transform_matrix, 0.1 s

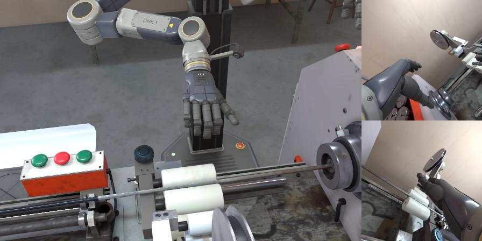R 617 -157 1075, 40 -7 -91, 92 -3 40, 0, tips 65 95 80, 23 81 105, 5 84 111, -13 78 106, -32 69 91. L 610 118 1324, 28 -9 -96, -91 29 -30, 96, tips 15 12 123, 21 -106 124, 4 -106 125, -13 -107 122, -28 -104 102. Camera 1178 -285 1634, -73 9 -67, 14 99 -3
right matrix: 0.055 0.916 0.398 0.617 0.997 -0.032 -0.066 -0.157 -0.048 0.401 -0.915 1.075; gripper: 0.000; thumb: 0.065 0.095 0.080; index: 0.023 0.081 0.105; middle: 0.005 0.084 0.111; ring: -0.013 0.078 0.106; little: -0.032 0.069 0.091
left matrix: -0.299 -0.912 0.281 0.610 -0.954 0.285 -0.090 0.118 0.001 -0.295 -0.955 1.324; gripper: 0.096; thumb: 0.015 0.012 0.123; index: 0.021 -0.106 0.124; middle: 0.004 -0.106 0.125; ring: -0.013 -0.107 0.122; little: -0.028 -0.104 0.102

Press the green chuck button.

right matrix: 0.072 0.920 0.386 0.599 0.997 -0.053 -0.060 -0.208 -0.035 0.389 -0.921 1.081; index: 0.023 0.080 0.104
left matrix: -0.299 -0.912 0.282 0.610 -0.954 0.285 -0.090 0.118 0.001 -0.295 -0.955 1.324
